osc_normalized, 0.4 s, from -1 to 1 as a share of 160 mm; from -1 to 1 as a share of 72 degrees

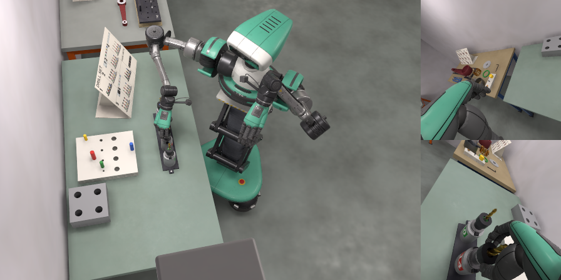R 401 -246 154, 0 0 -100, 97 26 0, 35, tips 15 21 124, 24 71 126, 6 71 125, -10 42 56, -22 42 51. L 438 153 539, 0 0 -100, -100 0 0, 96, tips 15 12 123, 21 -106 124, 4 -106 125, -13 -107 122, -28 -104 102. Base. Camera 1299 337 1834, -49 -19 -85, -47 88 8

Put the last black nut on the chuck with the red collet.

[0.004, 0.003, -0.054, 0.000, 0.000, 0.000, 0.59, 0.000, 0.000, 0.000, 0.000, 0.000, 0.000, 0.000, 0.000, 0.000, 0.000, 0.000, 0.000, 0.000, 0.000, 0.000, 0.000, 0.000, 0.000, 0.000, 0.000, 0.000, -1.00, 0.000, 0.000, 0.000, 0.000, 0.000, 0.000, 0.000, 0.000, 0.000, 0.000, 0.000, 0.000, 0.000, 0.000, 0.000, 0.000, 0.000, 0.000]
